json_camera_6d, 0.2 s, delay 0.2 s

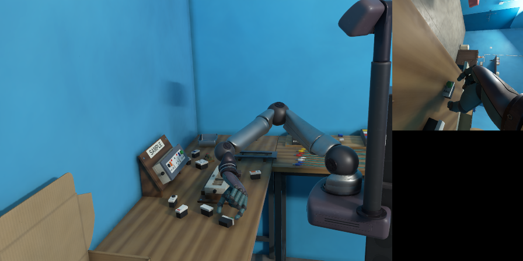R 109 277 1285, -43 85 -31, 75 14 -65, 40, tips 15 9 124, 15 84 125, 6 44 75, -10 40 66, -22 39 60. Base. Camera 1465, -7 -96 -28
{"arm": {"position": [0.109, 0.277, 1.285], "rotation": [0.509, 0.514, 0.690, 0.746, 0.136, -0.652], "gripper": 0.040, "thumb": [0.015, 0.009, 0.124], "index": [0.015, 0.084, 0.125], "middle": [0.006, 0.044, 0.075], "ring": [-0.010, 0.040, 0.066], "little": [-0.022, 0.039, 0.060]}, "base": [0.000, 0.000, 0.000]}

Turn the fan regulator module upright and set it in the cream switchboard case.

{"arm": {"position": [0.110, 0.299, 1.290], "rotation": [0.508, 0.514, 0.691, 0.747, 0.136, -0.651], "gripper": 0.031, "thumb": [0.015, 0.018, 0.124], "index": [0.015, 0.075, 0.125], "middle": [0.006, 0.043, 0.074], "ring": [-0.010, 0.040, 0.067], "little": [-0.021, 0.039, 0.060]}, "base": [0.000, 0.000, 0.000]}
